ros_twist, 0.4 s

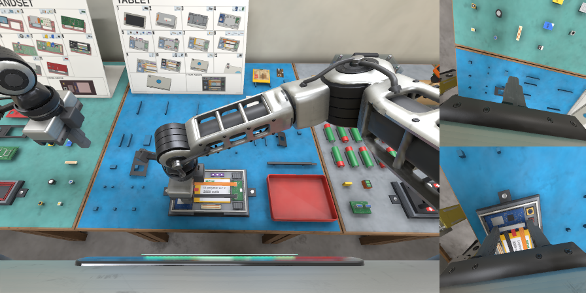R 286 81 32, 1 2 -100, 100 -2 1, 58. L 374 341 112, 0 0 -100, 100 0 0, 0. Base. Head 0 58. Camera 109 0 518, 53 0 -85, 0 -100 0

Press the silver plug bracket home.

right_twist: {linear: {x: 0.000, y: 0.000, z: 0.004}, angular: {x: 0.00, y: 0.00, z: 0.01}}
right_gripper: {position: 0.058}
left_twist: {linear: {x: 0.000, y: 0.000, z: 0.000}, angular: {x: 0.00, y: 0.00, z: 0.00}}
left_gripper: {position: 0.000}
cmd_vel: {linear: {x: 0.000, y: 0.000}, angular: {z: 0.000}}
head: {pan: 0.00, tilt: 0.00}
